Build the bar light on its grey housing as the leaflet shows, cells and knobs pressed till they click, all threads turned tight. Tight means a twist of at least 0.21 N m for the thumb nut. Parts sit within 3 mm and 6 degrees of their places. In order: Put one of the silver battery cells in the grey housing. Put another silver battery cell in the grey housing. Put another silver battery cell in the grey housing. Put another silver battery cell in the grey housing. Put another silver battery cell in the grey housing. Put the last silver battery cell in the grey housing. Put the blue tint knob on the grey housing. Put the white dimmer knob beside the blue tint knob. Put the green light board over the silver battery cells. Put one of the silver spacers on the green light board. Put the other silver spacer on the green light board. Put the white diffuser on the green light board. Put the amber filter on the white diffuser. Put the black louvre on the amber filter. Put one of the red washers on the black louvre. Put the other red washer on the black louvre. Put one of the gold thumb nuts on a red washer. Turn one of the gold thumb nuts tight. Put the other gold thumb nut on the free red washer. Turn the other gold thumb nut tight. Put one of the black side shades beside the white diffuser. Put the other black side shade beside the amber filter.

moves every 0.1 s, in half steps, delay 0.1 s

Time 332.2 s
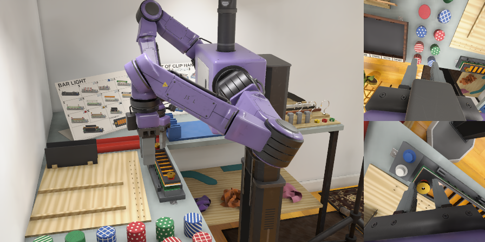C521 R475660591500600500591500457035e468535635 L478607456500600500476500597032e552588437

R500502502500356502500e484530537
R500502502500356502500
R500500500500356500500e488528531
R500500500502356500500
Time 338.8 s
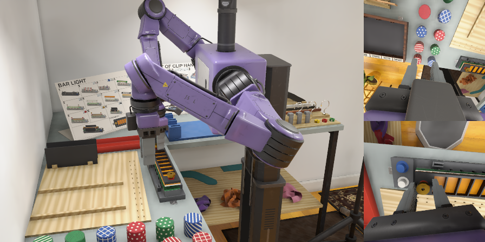C521 R476661591500600501557500418035e470531629 L478607456500600500476500597032e552588437

R498500500500356500500e479530545
R498500500500356502500
R500500500500356502500e484528539
R500500502500356500500
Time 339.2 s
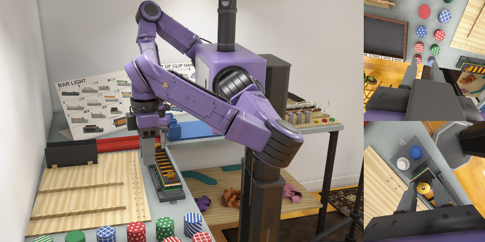C521 R475661591500600500599500487035e467536637 L478607456500600500476500597032e552588437

R500500500502356500500e486528535
R500500500502356500500
R500500500500356500500
R500500500500356500500e492524528
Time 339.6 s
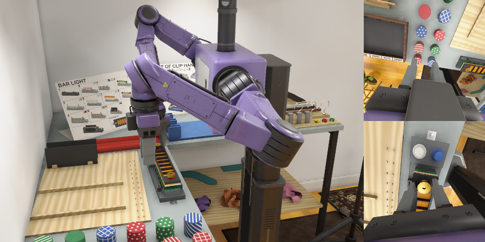C521 R475661591500600500576500565035e464541643 L478607456500600500476500597032e552588437

R500500500500356500500
R500500500500356500500e493526526
R500500500500356500500
R500500500500356500500e493524524
